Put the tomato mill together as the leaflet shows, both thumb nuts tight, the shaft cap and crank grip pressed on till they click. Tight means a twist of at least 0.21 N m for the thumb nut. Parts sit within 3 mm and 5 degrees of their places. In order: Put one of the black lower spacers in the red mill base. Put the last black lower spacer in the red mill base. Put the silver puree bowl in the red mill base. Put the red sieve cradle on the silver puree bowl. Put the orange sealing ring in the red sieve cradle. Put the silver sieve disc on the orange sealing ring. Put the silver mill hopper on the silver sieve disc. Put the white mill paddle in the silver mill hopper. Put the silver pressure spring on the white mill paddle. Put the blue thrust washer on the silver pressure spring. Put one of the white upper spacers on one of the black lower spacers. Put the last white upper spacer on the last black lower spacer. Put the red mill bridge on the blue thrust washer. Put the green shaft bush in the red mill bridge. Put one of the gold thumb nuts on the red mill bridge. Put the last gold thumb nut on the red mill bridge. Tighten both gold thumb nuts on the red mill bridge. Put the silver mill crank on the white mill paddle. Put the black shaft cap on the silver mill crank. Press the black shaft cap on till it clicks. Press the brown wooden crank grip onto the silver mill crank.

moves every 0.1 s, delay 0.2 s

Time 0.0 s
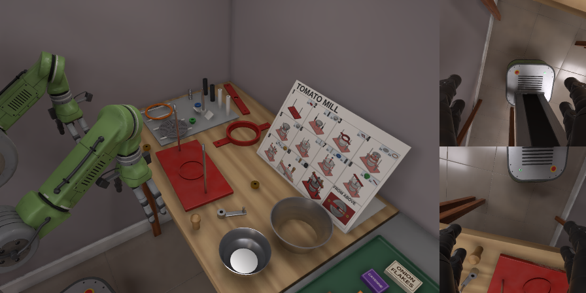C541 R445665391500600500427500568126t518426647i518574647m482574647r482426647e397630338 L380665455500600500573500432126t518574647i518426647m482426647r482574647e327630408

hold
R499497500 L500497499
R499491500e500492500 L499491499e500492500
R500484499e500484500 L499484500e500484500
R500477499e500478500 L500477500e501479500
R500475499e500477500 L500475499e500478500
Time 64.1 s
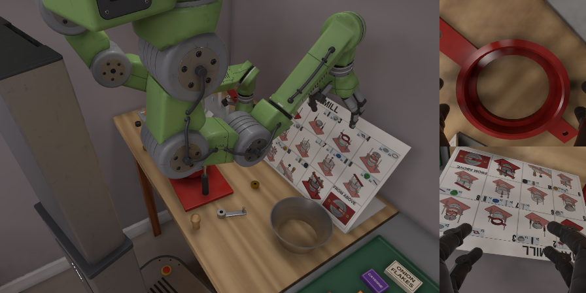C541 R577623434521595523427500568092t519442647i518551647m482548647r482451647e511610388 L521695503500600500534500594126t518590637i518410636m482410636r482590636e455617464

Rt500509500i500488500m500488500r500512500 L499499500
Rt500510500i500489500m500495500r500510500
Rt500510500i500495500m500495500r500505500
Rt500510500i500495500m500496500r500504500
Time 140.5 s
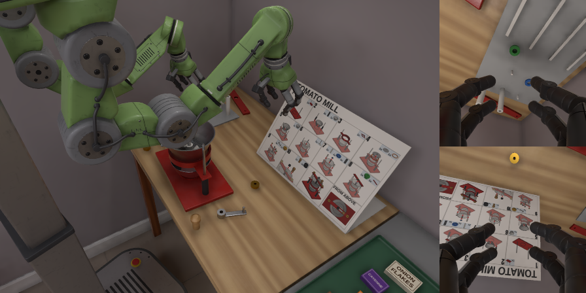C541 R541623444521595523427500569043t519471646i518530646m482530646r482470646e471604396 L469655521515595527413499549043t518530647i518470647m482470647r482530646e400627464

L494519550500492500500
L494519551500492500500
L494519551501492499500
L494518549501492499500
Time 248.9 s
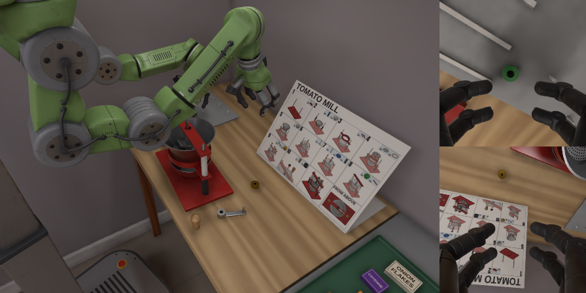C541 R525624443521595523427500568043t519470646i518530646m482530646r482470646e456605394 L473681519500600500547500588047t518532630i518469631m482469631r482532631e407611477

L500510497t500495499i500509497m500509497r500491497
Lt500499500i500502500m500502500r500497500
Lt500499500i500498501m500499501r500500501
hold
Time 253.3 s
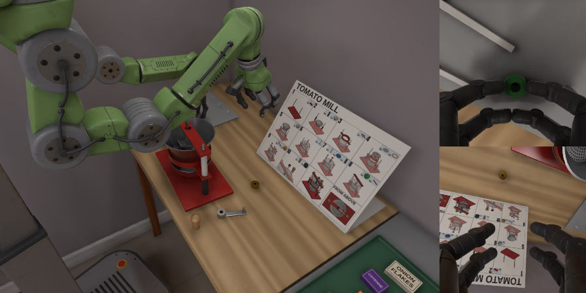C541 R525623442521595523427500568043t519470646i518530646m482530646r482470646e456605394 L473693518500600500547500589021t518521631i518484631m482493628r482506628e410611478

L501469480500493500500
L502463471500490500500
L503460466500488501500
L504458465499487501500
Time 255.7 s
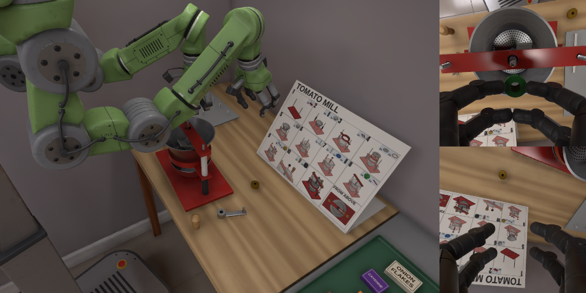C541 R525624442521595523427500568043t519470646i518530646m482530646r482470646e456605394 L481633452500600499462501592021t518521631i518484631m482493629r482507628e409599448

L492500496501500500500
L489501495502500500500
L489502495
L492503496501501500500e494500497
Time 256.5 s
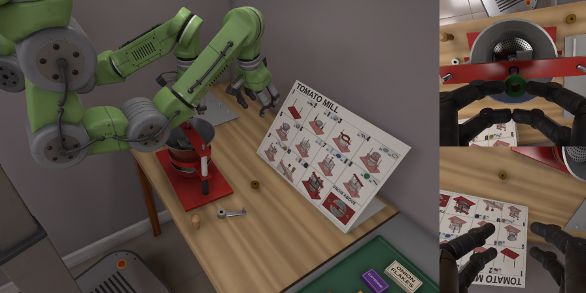C541 R525623442521595523427500568043t519470646i518530646m482530646r482470646e456605394 L477635449501600501463499593021t518521631i518484631m482492628r482507628e405599446

Re501502501 L498504500e499500501
L498504500e500501501
L498504500e500501500
Re501501501 L498504500e499500500
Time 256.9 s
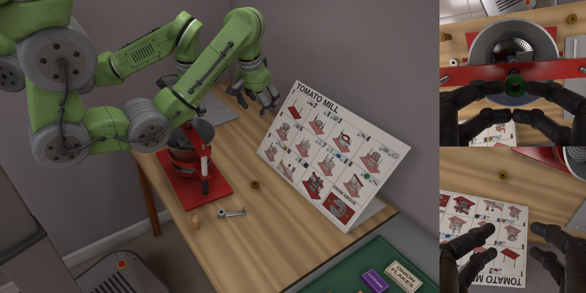C541 R525624442521595523427500568043t519470646i518530646m482530646r482470646e456605394 L477637449500600502462498593021t518521631i518484631m482492628r482507628e404600446

L498504500e500501500
L499504500
L499504500
hold
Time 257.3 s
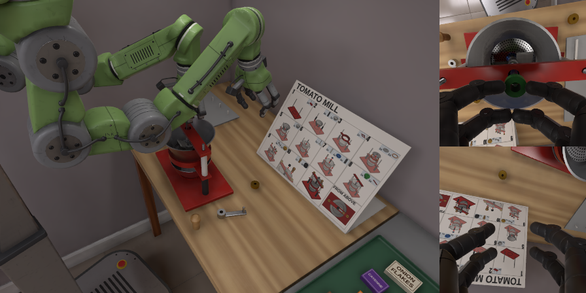C541 R525624442521595523427500568043t519470646i518530646m482530646r482470646e456606394 L477639449500600502462498593021t518521631i518484631m482492628r482507628e403600446

L498501500
hold
hold
hold
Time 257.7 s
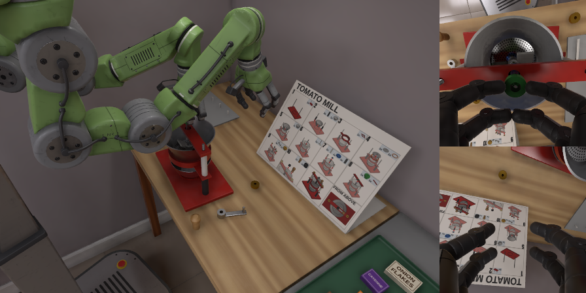C541 R525624442521595523427500568043t519470646i518530646m482530646r482470646e456606394 L477640449500600502462498593021t518521631i518484631m482492628r482507628e403601446

L498503500
L498506500
L498507500
L499506500
L498506499
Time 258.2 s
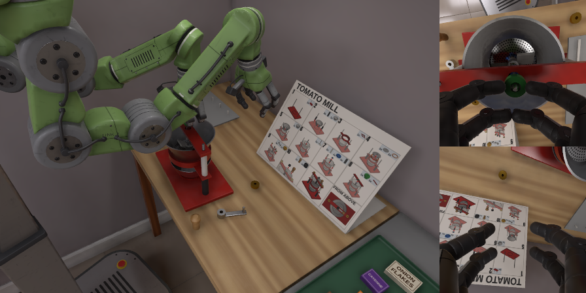C541 R525624442521595523427500568043t519470646i518530646m482530646r482470646e456606394 L477642449500600502462498593021t518521631i518484631m482492628r482507628e403602446

L498504499
L499503500
L499502500
L499502500
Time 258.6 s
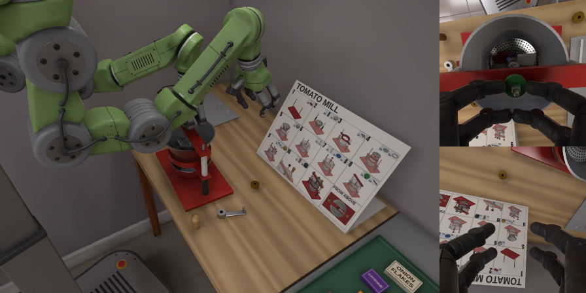C541 R525623442521595523427500568043t519470646i518530646m482530646r482470646e456606394 L477645449500600502462498593021t518521631i518484631m482492628r482507628e403604446

hold
L499500500
L499500500
hold
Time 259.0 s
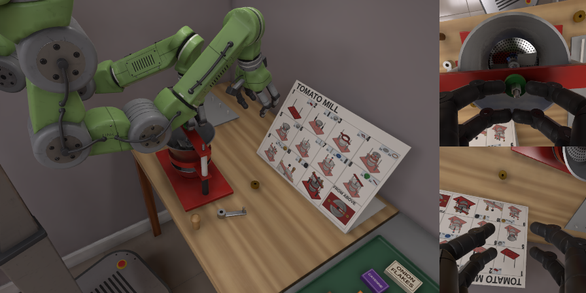C541 R525624442521595523427500568043t519470646i518530646m482530646r482470646e456606394 L477645449500600502462498593021t518521631i518484631m482492628r482507628e403605446

L498500501
L497500501
L497499500
L497499499
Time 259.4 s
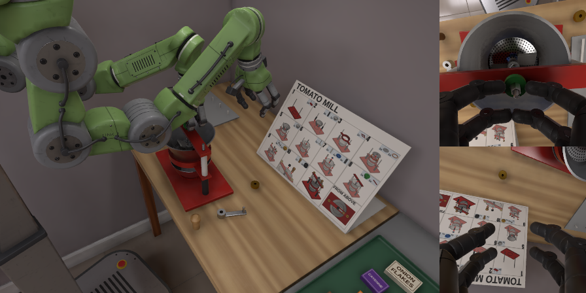C541 R525623442521595523427500568043t519470646i518530646m482530646r482470646e456606394 L477646449500600502462498593021t518521631i518484631m482492628r482507628e403605446

L498500498
L499500498
L500500499
L499502500
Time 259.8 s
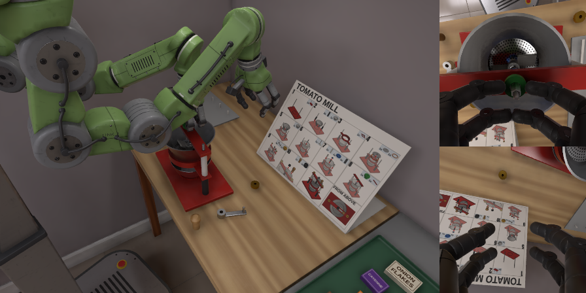C541 R525623442521595523427500568043t519470646i518530646m482530646r482470646e456606394 L477646449500600502462498593021t518521631i518484631m482492628r482507628e403605446

L498503500
L498504501
L499503501
L499502500
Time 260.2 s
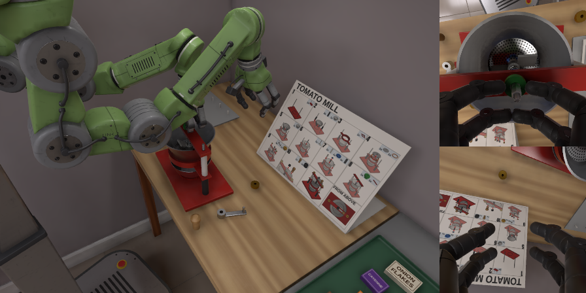C541 R525624442521595523427500568043t519470646i518530646m482530646r482470646e456606394 L477647449500600502462498593021t518521631i518484631m482492628r482507628e403606446

hold
Li500507496m500501500
Lt500495498i500508496m500502499r500498499
R499502500 Lt500496498i500507497
R500513498499502501500 Lt500498499i500502499m500501500r500499500
R501526497499503501500 Lt500501500i500499500m500499500r500501500e499495501
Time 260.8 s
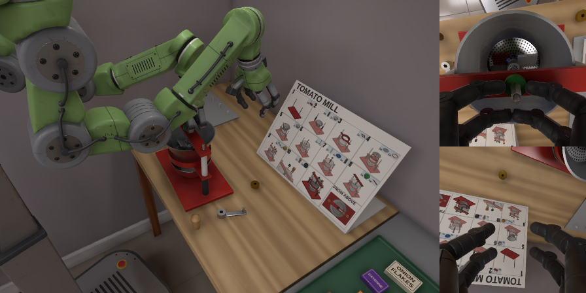C541 R525623442521595523427500568043t519470646i518530646m482530646r482470646e456606394 L477648449500600502462498593021t518521631i518484631m482492628r482507628e403606446

R502537496498505501500 Li500498500m500498500r500502500
R503544495498506502500 Lt500503500i500497500m500497500r500503500
R503547495498506502500 Lt500503500i500497500m500496500r500503500
R503548495498506502500 Lt500505500i500494500m500491501r500509501
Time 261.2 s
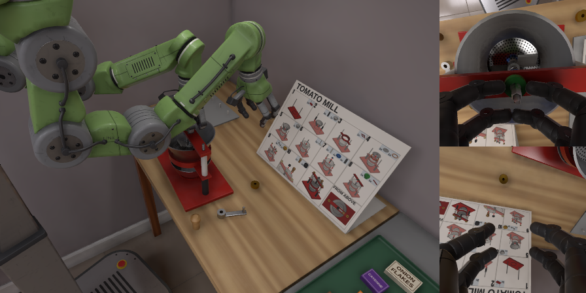C541 R526634441520596520430500571043t519470646i518530646m482530646r482470646e455611394 L477648449500600502462498593022t518522631i518483631m482492628r482507628e402605446

R503547495498506502500 Lt500508500i500490500m500484502r500517502
R503547494498506502500 L498496500t500506501i500491500m500484502r500517502
R503547494498506501500 L497484502t500502501
R502547495499506501500 L495472506
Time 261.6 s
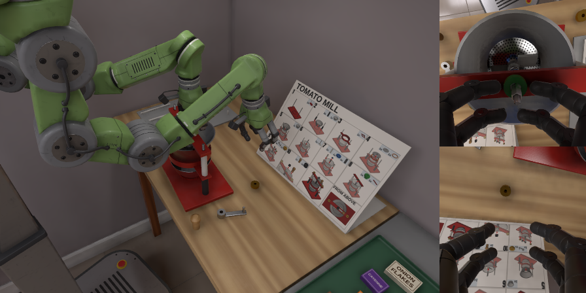C541 R528655438518597515437500577043t519470646i518530646m482530646r482470646e454619392 L477648449500600502462498593035t518528631i518477631m482483629r482517629e402605446

R502544495499505502500 L488469519501497498500r500503500
R502540495499505502500 L480473532501495497500t500499499
R502530497499504501500 L474481541501493496500
R501521498499503500500 L472487545502493496500
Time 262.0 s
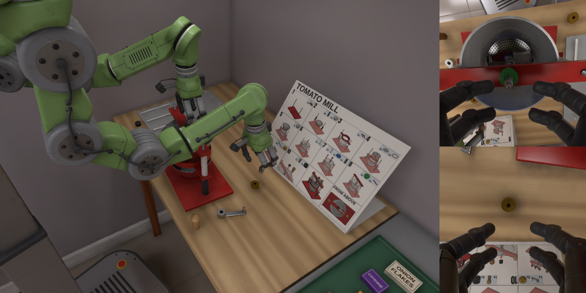C541 R530675436515598511443500582043t519470646i518530646m482530646r482470646e453625392 L475639453502600503461498592043t518530632i518471631m482472630r482528630e401600447

R499510499e501503500 L472491546503493496500e475498511
R499502499 L472493546503493496500e477500510
L472493545503493496500e480505509
Re500502500 L472493545503493496500e484509509
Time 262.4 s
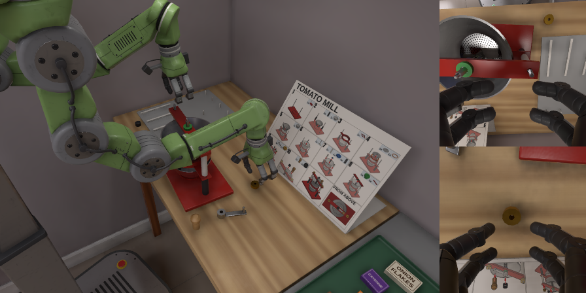C541 R531685435514599509447500585043t519470646i518530646m482530646r482470646e454627392 L465632471509599505452499588042t518529631i518471631m482472630r482529630e390600452

Re500494500 L472493546503493497500e487510510
L472493546503493497500e489508509
L472494545503493496500e488504509
L472494545504493496500
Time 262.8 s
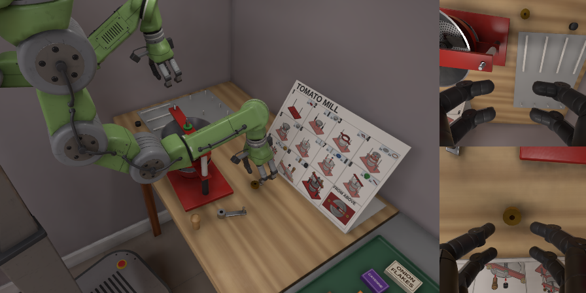C541 R531685435515598509447500585043t519470646i518530646m482530646r482470646e454627392 L454629490514598510444500583042t518529631i518471631m482472630r482529630e382603456

L472492546504493496500
L472493545504493497500
L473493544504493497500
L475493542504493497500
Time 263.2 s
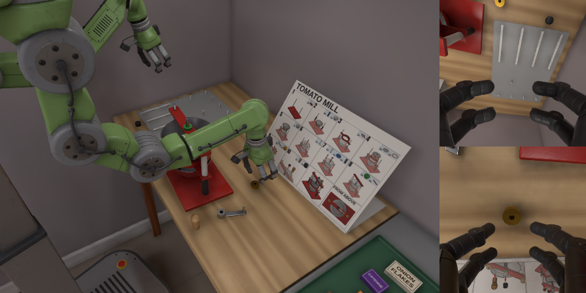C541 R531685435515598509447500585043t519470646i518530646m482530646r482470646e454627392 L442627510519597516436500577042t518529631i518471631m482472630r482529630e377605460

L478494536503494497500
L483496527503495498500e496499509
L490497514e498498504
Le499499502
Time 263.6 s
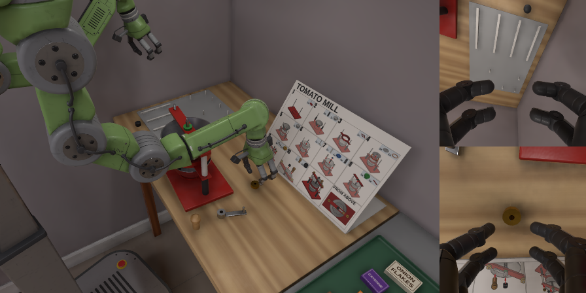C541 R531685435515598509447500585043t519470646i518530646m482530646r482470646e454627392 L432624528522595522429501570042t518529631i518471631m482472630r482529630e375606465

hold
hold
hold
L499500500
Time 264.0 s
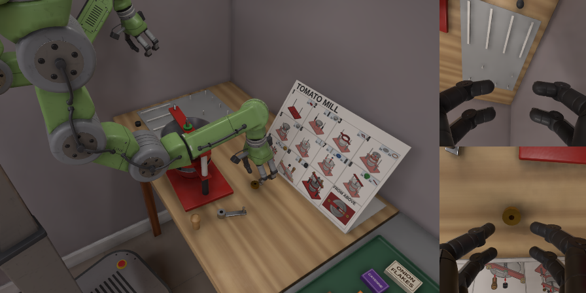C541 R531685435515598509447500585043t519470646i518530646m482530646r482470646e454626392 L430623532522595524427500568042t518529631i518471631m482472630r482529630e375605466

hold
R500499500
hold
L499499499
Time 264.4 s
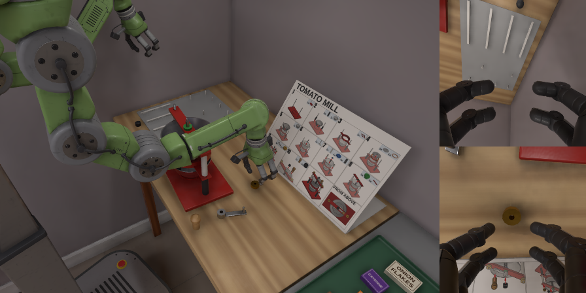C541 R531685435515598509447500585043t519470646i518530646m482530646r482470646e454626392 L430623532522595524427500568042t518529631i518471631m482472630r482529630e375606466

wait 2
R498509499
R498518499
R499519499
R500515499
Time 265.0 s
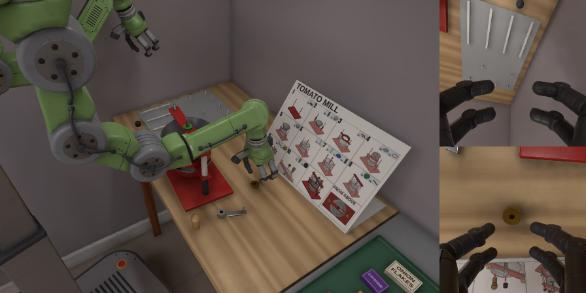C541 R531686435515598509447500585043t519470646i518530646m482530646r482470646e454627392 L430623532522595524427500568042t518529631i518471631m482472630r482529630e375605466

R499511499
R498507499
R499502500
hold
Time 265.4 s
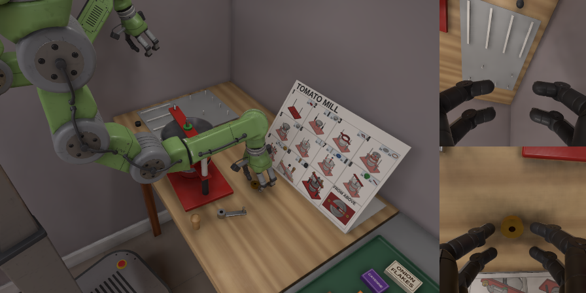C541 R531694435514599509447500585043t519470646i518530646m482530646r482470646e454628392 L430623532522595524427500568042t518529631i518471631m482472630r482529630e375605466

hold
hold
Rt500505500i500495500m500495500r500505500
Rt500510500i500489500m500489500r500511500
Rt500511500i500488500m500489500r500511500
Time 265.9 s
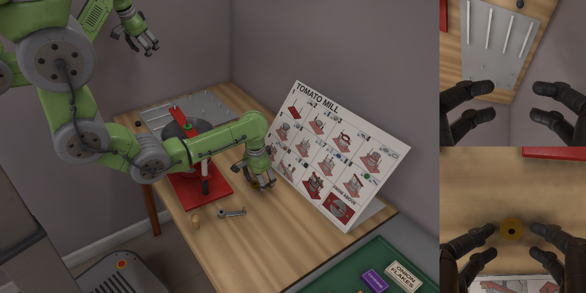C541 R531694435515598509447500585043t519471646i518530646m482530646r482471646e454628392 L430623532522595524427500568042t518529631i518471631m482472630r482529630e375605466

Rt500511500i500488500m500488500r500511500
Rt500503499i500494498m500495498r500505498
R499500499t500509496i500485494m500488495r500512495
Rt500515493i500476489m500482491r500518491
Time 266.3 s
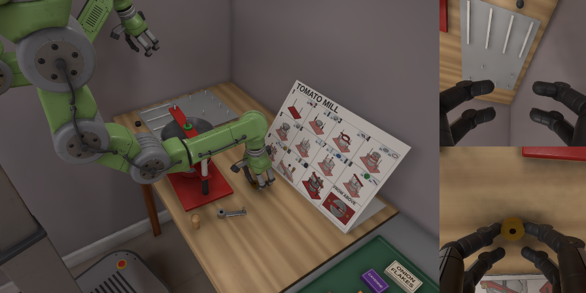C541 R531694435515598509447500585025t519480647i518521648m482517646r482483646e454628392 L430623532522595524427500568042t518529631i518471631m482472630r482529630e375605466

Rt500516493
Rt500519493i500475490m500488495r500512495
hold
Rt500518493
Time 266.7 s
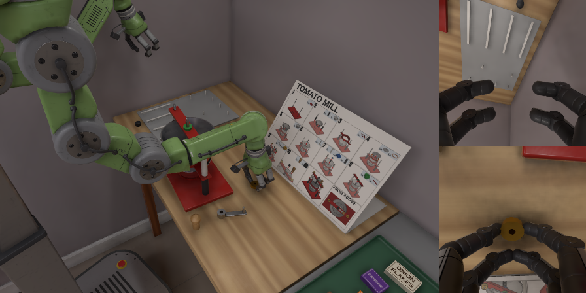C541 R531695435515598509447500585022t519481646i518519646m482506641r482494641e454628392 L430623532522595524427500568042t518529631i518471631m482472630r482529630e375605466

hold
hold
R498483503
R497467507500499500500
R494456516500497500500
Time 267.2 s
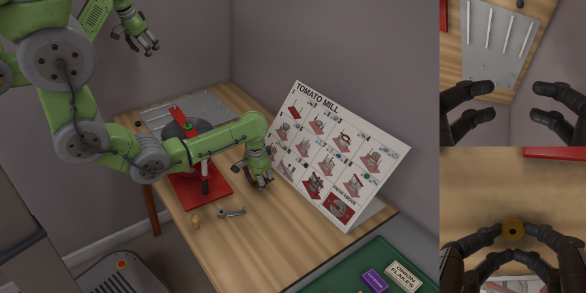C541 R530694435515599509447500585022t519481646i518520646m482506641r482494641e454628392 L430623532522595524427500568042t518529631i518471631m482472630r482529630e375605466

R490454524500495500500
R489452530500494500500
R489453530500493500500
R489452531500493500500
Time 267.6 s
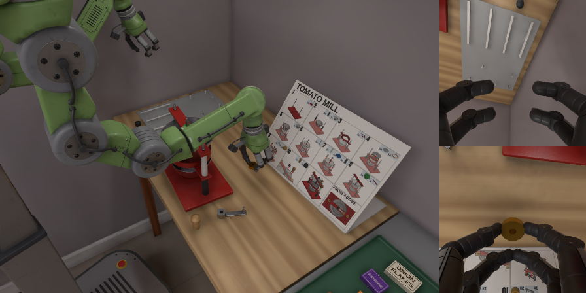C541 R528676443515598510443500582022t519481646i518520646m482506641r482494641e454625394 L430623532522595524427500568042t518529631i518471631m482472630r482529630e375605466

R489452531500494501500
R489452530500494501500
R489452530500494500500
R488453530500494500500
